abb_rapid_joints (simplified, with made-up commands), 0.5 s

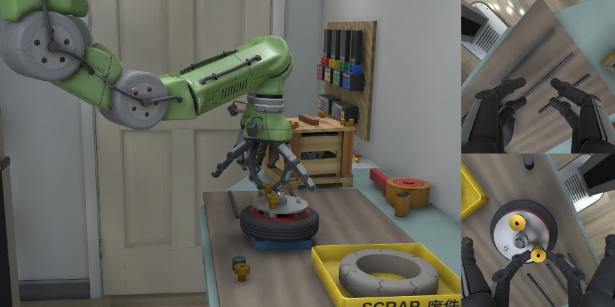R joints -30 2 45 61 122 143 4, 468 15 125, -3 -5 -100, -86 51 0, 126, tips 19 -102 129, 18 103 128, -18 18 148, -18 -18 148. L joints 4 -7 43 75 56 -143 -84, 487 227 118, 0 0 -100, 72 69 0, 40, tips 18 28 147, 18 -28 146, -18 -28 146, -18 28 146. Torso joints 832. Base. Camera 275 -1089 442, 11 97 -22, 99 -11 1
T_ROB_R: MoveAbsJ [-29.7,1.7,45.0,60.6,122.3,142.7,4.1], v10, fine, tool0;
T_ROB_R: g_MoveTo 126.1;
T_ROB_R: Set_thumb [18.6,-102.3,129.1];
T_ROB_R: Set_index [18.4,103.4,127.7];
T_ROB_R: Set_middle [-18.4,18.1,147.7];
T_ROB_R: Set_ring [-18.4,-18.2,147.6];
T_ROB_L: MoveAbsJ [4.1,-6.8,42.8,74.7,56.4,-143.4,-83.7], v10, fine, tool0;
T_ROB_L: g_MoveTo 39.8;
T_ROB_L: Set_thumb [18.4,27.6,146.9];
T_ROB_L: Set_index [18.4,-28.1,146.3];
T_ROB_L: Set_middle [-18.4,-27.7,146.3];
T_ROB_L: Set_ring [-18.4,28.0,146.0];
Set_torso [831.7];
Set_base [0.0,0.0,0.0];

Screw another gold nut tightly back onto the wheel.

T_ROB_R: MoveAbsJ [-29.4,8.5,30.3,71.5,122.0,149.5,67.9], v150, fine, tool0;
T_ROB_R: Set_thumb [18.6,-102.2,129.3];
T_ROB_R: Set_middle [-18.4,7.1,144.4];
T_ROB_R: Set_ring [-18.4,-6.2,143.7];
T_ROB_L: MoveAbsJ [4.1,-6.7,42.8,74.6,56.4,-143.4,-83.7], v10, fine, tool0;
T_ROB_L: g_MoveTo 39.4;
T_ROB_L: Set_index [18.4,-27.7,146.2];
T_ROB_L: Set_middle [-18.4,-27.9,146.2];
T_ROB_L: Set_ring [-18.4,28.2,146.0];
Set_base [0.0,0.1,0.0];
